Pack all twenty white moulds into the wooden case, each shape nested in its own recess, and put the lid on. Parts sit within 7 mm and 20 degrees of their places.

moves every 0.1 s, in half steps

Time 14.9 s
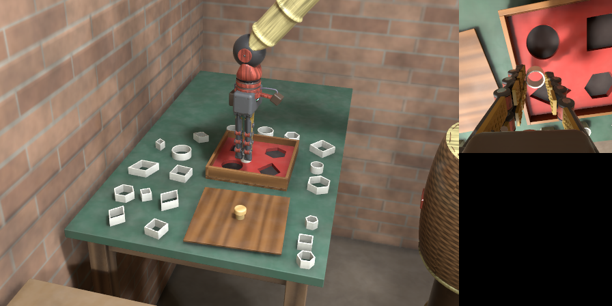C530 R517676566501600499538501593029e590533541

R450508550
R467508534
R479504521
R493500510
R499496504502500501500
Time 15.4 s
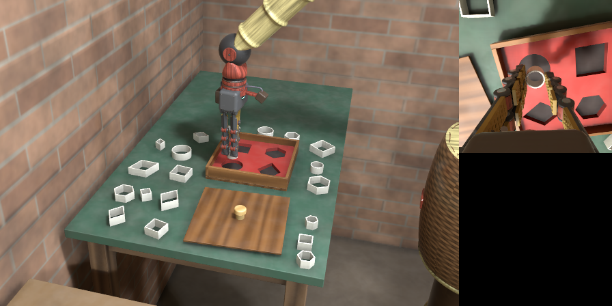C530 R509679573500600500538500593029e585540545

R502496501
hold
hold
hold
R504498499
R505502497
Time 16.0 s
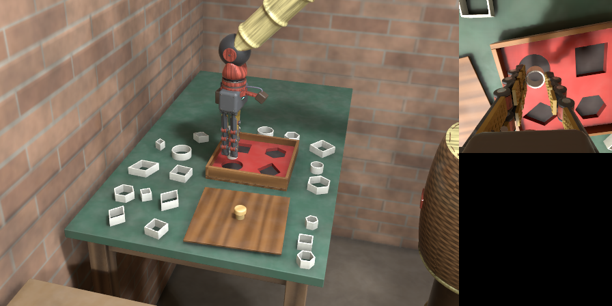C530 R510679572500600500538500593029e585541545

R503506497
R502508499
R502508501
R504508501
R504508501
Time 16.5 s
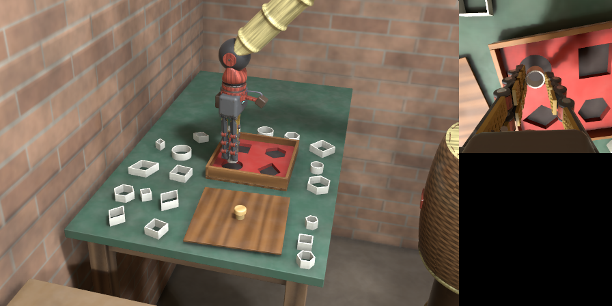C530 R510682572500600500538500593029e584542545

R504508501
R502506501
R502506501
R502508501
R504508501
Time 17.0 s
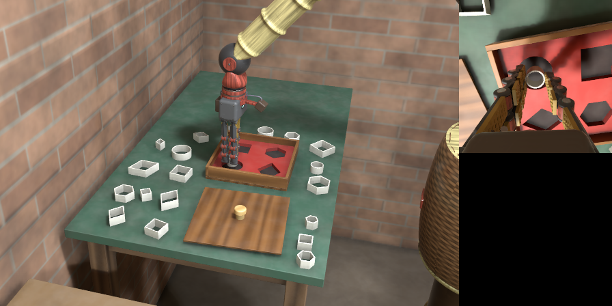C530 R510685572500600500538500593029e583544545

R504508501
R502506501
R502506501
R502506501
R504506501
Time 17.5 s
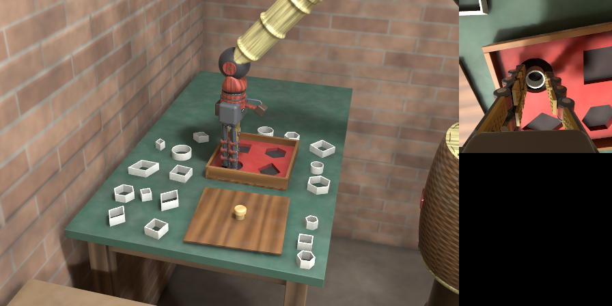C530 R510688572500600500538500593029e582546546

hold
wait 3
R502498501500500500510
R502498501500500500507
hold
hold
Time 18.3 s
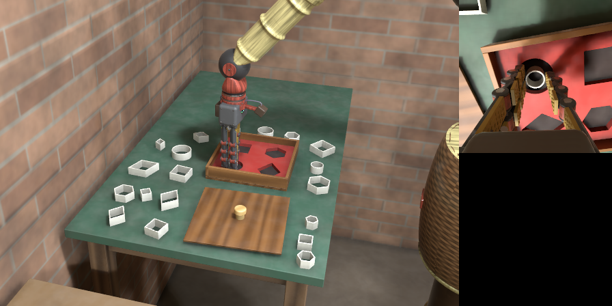C530 R510688572500600500538499593032e582546546

hold
hold
R502494501
R502484501
R506470500500500500514
R523456501
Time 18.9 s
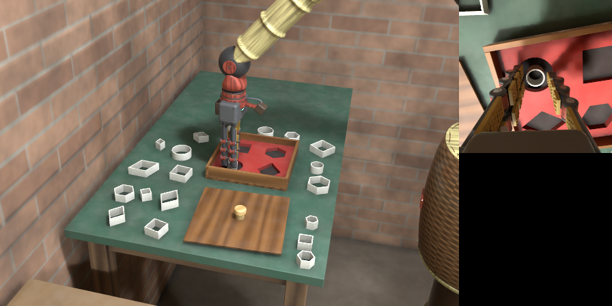C530 R510686572500600500538499593036e583545545

R543446503
R572458503
R595476504
R607492505498500499500
R605496504
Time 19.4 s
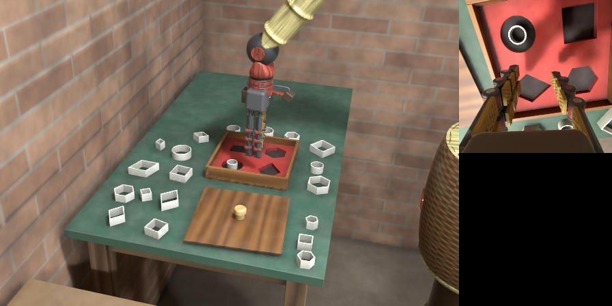C530 R527678572500600501538500593048e595530545

R605500504
R606500503
R606502503
R604504502
R593510503
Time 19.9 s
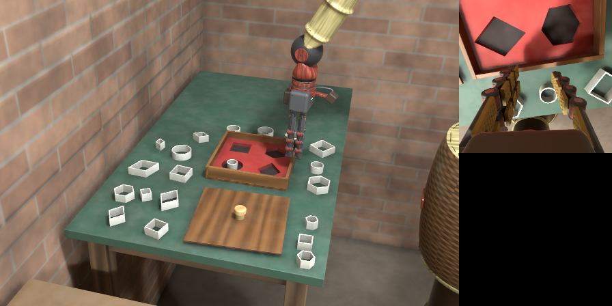C530 R557679574499600500537500593050e609521547

R576512504
R554512502
R534508500
R517504499
hold
